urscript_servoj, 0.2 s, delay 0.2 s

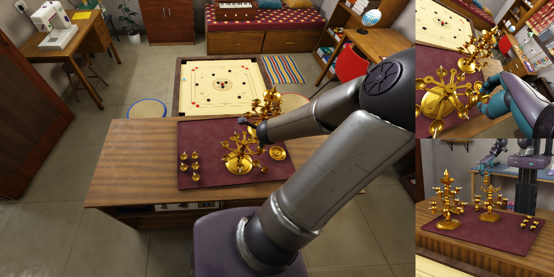R joints 49 27 37 132 70 -30 -56, 434 -137 1062, 0 -1 -100, 77 -64 0, 20, tips 15 29 124, 24 64 125, 6 64 125, -10 43 56, -22 42 51. Torso joints 842. Base. Head -6 54. Camera 14 146 1718, 58 -6 -81, -10 -100 0
servoj([0.8502, 0.4656, 0.6516, 2.2964, 1.2165, -0.5238, -0.9844])
rq_move(201)
set_thumb([0.015, 0.029, 0.124])
set_index([0.024, 0.064, 0.125])
set_middle([0.006, 0.064, 0.125])
set_ring([-0.010, 0.043, 0.056])
set_little([-0.022, 0.042, 0.051])
set_torso([0.842])
set_base([0.000, 0.000, 0.0000])
set_head([-0.0990, 0.9507])

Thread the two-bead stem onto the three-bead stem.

servoj([0.7961, 0.4220, 0.6973, 2.1930, 1.3891, -0.3256, -1.3981])
rq_move(241)
set_thumb([0.017, 0.047, 0.118])
set_index([0.023, 0.054, 0.122])
set_middle([0.005, 0.056, 0.121])
set_ring([-0.010, 0.044, 0.055])
set_little([-0.021, 0.042, 0.051])
set_base([0.000, 0.000, 0.0001])
set_head([-0.0987, 0.9497])
